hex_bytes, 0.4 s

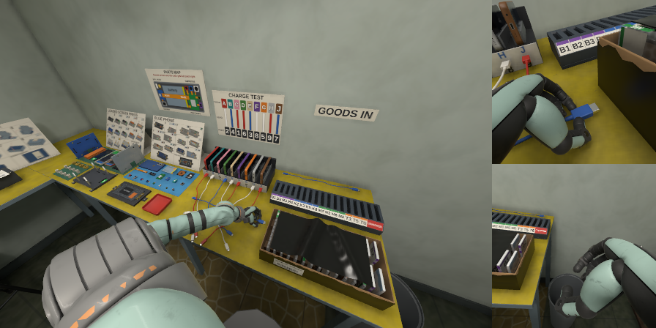R 455 447 -21, -40 82 40, 71 0 70, 14, tips 14 21 91, 14 58 92, 6 37 62. L 37 664 428, 53 82 -22, -38 0 -93, 5, tips 15 -26 90, 15 -51 91, 6 -37 60. Base. Head 43 35. Camera 1461, -2 61 79, 100 4 0

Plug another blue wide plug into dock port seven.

801804802800800800D4F800800800800800800800800800854800755800800800FFF7FF83682D7F47C88318017FE7CA800800800800800
